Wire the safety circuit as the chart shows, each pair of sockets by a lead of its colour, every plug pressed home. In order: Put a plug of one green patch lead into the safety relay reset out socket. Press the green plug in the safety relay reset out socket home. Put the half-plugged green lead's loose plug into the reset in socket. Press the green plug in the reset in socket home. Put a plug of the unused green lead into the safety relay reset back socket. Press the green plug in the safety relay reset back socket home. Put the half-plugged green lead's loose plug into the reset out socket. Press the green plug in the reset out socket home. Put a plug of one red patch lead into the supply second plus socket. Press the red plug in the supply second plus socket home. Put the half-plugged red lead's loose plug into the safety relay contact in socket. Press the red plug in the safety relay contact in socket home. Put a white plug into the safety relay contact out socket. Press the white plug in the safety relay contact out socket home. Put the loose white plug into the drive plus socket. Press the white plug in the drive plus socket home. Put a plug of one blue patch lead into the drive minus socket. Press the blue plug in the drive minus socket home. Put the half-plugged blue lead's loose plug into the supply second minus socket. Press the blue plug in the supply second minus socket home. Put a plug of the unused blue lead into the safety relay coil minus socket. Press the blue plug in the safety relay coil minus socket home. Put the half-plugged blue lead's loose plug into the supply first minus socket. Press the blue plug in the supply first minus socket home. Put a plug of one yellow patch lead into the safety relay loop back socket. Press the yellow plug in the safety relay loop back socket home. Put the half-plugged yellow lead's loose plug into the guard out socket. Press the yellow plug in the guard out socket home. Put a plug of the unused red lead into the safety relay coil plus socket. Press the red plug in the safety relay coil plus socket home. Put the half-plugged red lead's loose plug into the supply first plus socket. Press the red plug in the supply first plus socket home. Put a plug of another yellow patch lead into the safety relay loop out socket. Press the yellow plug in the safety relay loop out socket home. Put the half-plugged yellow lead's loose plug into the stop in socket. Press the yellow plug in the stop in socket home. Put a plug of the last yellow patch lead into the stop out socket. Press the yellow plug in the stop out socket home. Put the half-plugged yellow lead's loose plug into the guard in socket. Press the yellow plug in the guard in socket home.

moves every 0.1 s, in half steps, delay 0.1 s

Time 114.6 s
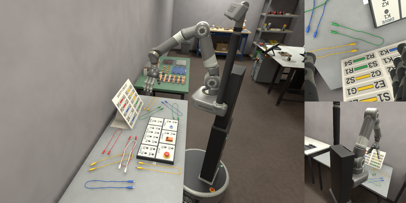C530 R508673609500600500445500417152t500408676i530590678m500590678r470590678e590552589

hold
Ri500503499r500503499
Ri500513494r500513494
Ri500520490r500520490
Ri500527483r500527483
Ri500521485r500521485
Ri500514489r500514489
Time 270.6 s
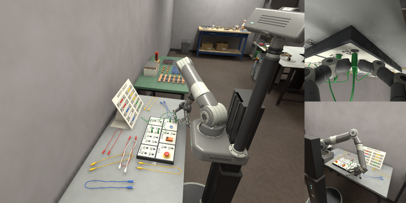C530 R558729563445571456562500422014t500479659i530626656m500516661r470626655e558603544

hold
Rr500499501
R500498500506500496500
R499494497514500484500
R496490494519500475500
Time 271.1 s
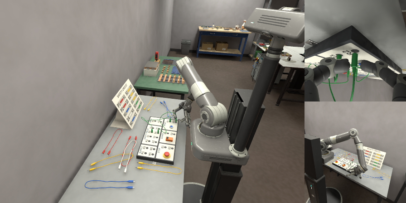C530 R559728563447574459562501421018t500478657i530625657m500519660r470625657e557602543

R493490496520500473500
R496494499520500473500
R499494497520500473500t500501500e432476439
R495492496522500473500
R493494496522500473500
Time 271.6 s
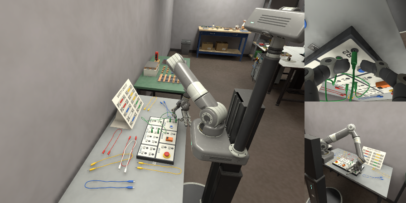C530 R558727563468591475562500421017t500478657i530625657m500519660r470625657e540593528

R495494496520500473500
R497494497520500473500
R497496497516500478500
hold
hold
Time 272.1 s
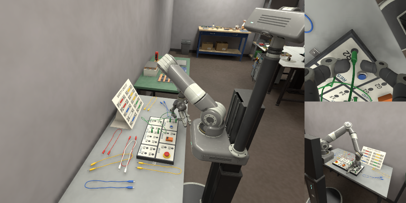C530 R557725562489599492562500422017t500479657i530625657m500519660r470625657e525589510

hold
hold
Rt500504501m500495500
hold
Rt500504500m500495500
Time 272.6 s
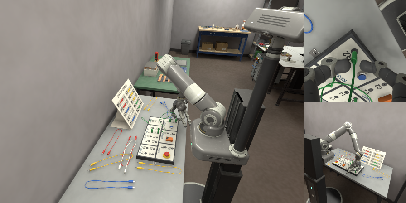C530 R557725562489599491562500421013t500480658i530625657m500517660r470625657e525589509

Rt500504500m500495500
Rt500504500m500495500
Rt500504500m500495500
Rt500504500m500495500
Rt500504497i500499501m500493496r500499501
Rt500513491i500494505m500479486r500496503
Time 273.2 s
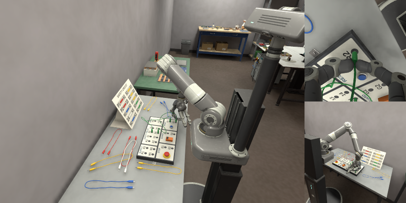C530 R558725562489599491562500421001t500486659i530625657m500510661r470625657e525589509

Rt500521485i500493506m500468474r500493506
R500504500t500523483i500492506m500465471r500493506
R501510498i500492506r500492506
R501518498500498500500i500492506r500492506
R500524500i500492505r500492506
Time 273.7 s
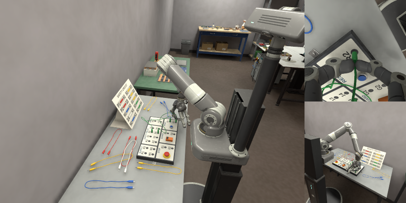C530 R558726562489599492562500422000t500487658i530615665m500510660r470615665e525589510

R500526500i500492505r500492505
R499532497i500492505
R499534497i500492505
Rt500523485i500492504r500495503
R501530498i500492504m500464473r500494503
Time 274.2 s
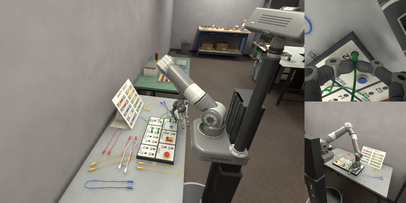C530 R557728563489599492563501422002t500486656i530602673m500511659r470605671e524590511

hold
hold
R501514498t500520488i500501500m500467477r500501499
R501504498500500500500t500509494i500513493m500482489r500512493
R500502500t500495500i500517490m500503498r500519488
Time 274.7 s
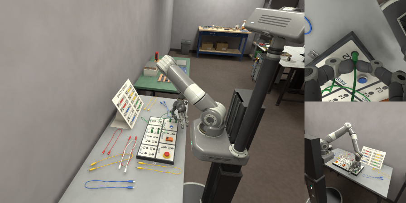C530 R558728562489599492562501422001t500486657i530600674m500510659r470603672e524590510

R498496499t500490501i500516490m500511501r500519487
R498468499t500489502i500516489m500513501r500515489
R497440497501504498500i500513490m500510502
R479440487504516495500t500497501m500504501
R456454475505528491500
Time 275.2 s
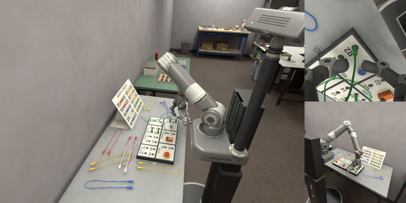C530 R557719562490599493560501420023t500476658i530622659m500522660r470624658e525585506

R442468466504534487500i500503497m500499500
R436478464503534486500e463498409
R436486464502534488500i500504496e464506414
R436488464502534488500
R436490464500534487500
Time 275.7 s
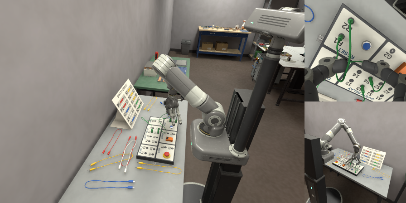C530 R541712553500600499531499405023t500476658i530622659m500522660r470624657e518581482

R434492463500534487500
R434496463500534487500
R434496463498534487500
R434496463496534486500
R436498466496534488500
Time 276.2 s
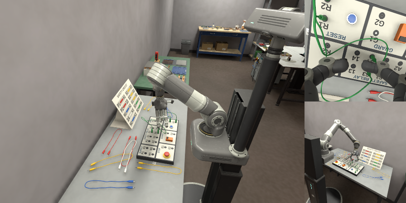C530 R523710542512599497498497400022t500476658i530622659m500521660r470624657e511586463

R434500465496534488500
R436500464496534488500
R436500464493534489500
R436502466493534489500
R435502468493534489500
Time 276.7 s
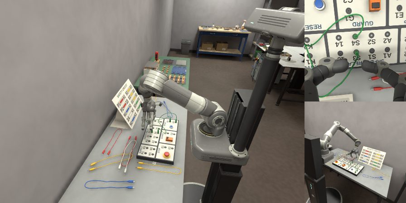C530 R505709531522597487465495406022t500476658i530622659m500521660r470624657e507592457

R436502466491536490500
R436504464490536492500
R436506466490534492500
R436506466488534492500
R436506464487534494500
